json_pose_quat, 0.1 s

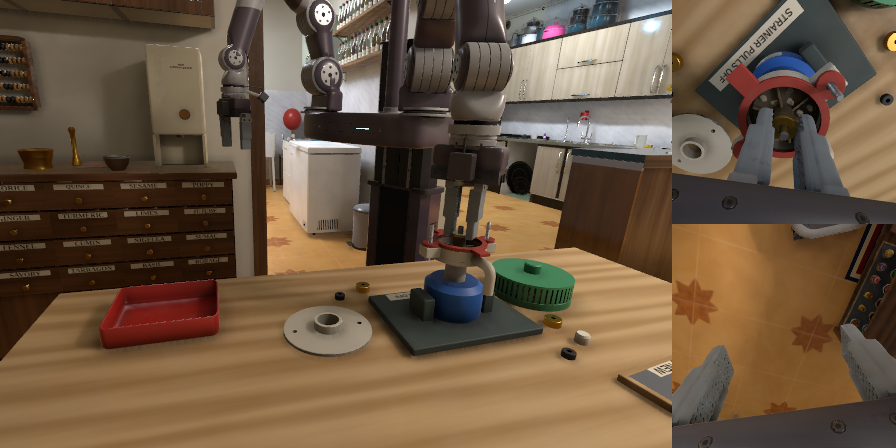R 321 -260 226, 0 0 -100, 0 100 0, 94. L 360 466 152, 0 0 -100, -19 98 0, 21. Base. Camera 873 717 305, -68 -68 -27, -72 70 3
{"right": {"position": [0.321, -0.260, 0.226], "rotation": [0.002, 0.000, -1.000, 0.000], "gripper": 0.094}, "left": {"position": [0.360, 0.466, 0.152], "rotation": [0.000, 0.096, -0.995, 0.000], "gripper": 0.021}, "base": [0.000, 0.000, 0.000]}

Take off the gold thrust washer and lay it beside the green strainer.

{"right": {"rotation": [0.002, 0.000, -1.000, -0.001]}, "left": {"position": [0.360, 0.467, 0.156], "gripper": 0.000}}
